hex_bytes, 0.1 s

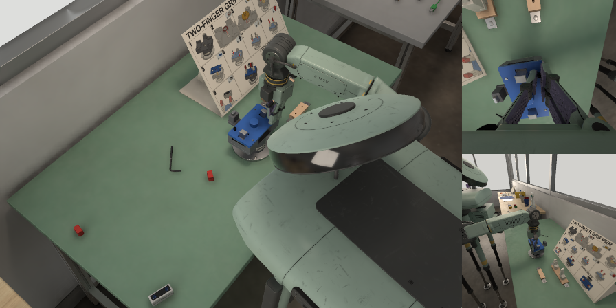R 125 1056 929, 1 100 0, 68 -1 -73, 6. Base. Camera 1173, 0 80 60, 100 0 0

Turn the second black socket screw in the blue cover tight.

8008008007FD800A98F6D800800800
